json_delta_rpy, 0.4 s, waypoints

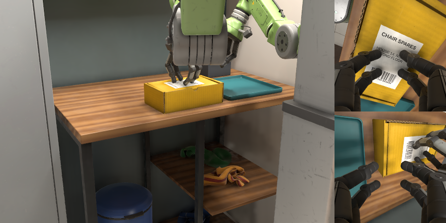R 602 -182 935, 12 51 -85, -13 86 49, 36, tips 19 -26 146, 18 25 146, -18 26 147, -18 -26 147. L 585 -46 884, 4 0 -100, 90 43 3, 29, tips 19 22 146, 18 -22 146, -18 -22 147, -18 22 147. Base. Camera -495 560 1183, 85 -43 -32, -45 -89 -1

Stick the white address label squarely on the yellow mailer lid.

{"right": {"position": {"x": -0.6, "y": 0.9, "z": 0.2}, "thumb": {"thumb_x": 0.0, "thumb_y": -0.1, "thumb_z": 0.0}, "index": {"index_x": 0.0, "index_y": 0.3, "index_z": 0.1}, "middle": {"middle_x": 0.0, "middle_y": 0.5, "middle_z": 0.0}, "ring": {"ring_x": 0.0, "ring_y": 0.3, "ring_z": -0.1}}, "left": {"position": {"x": -0.5, "y": 0.6, "z": -8.0}, "rotation": {"roll": -0.1, "pitch": 0.0, "yaw": 0.0}, "thumb": {"thumb_x": 0.0, "thumb_y": 0.1, "thumb_z": 0.0}, "index": {"index_x": 0.0, "index_y": -0.1, "index_z": -0.1}, "middle": {"middle_x": 0.0, "middle_y": 0.2, "middle_z": 0.2}, "ring": {"ring_x": 0.0, "ring_y": 0.1, "ring_z": 0.0}}}
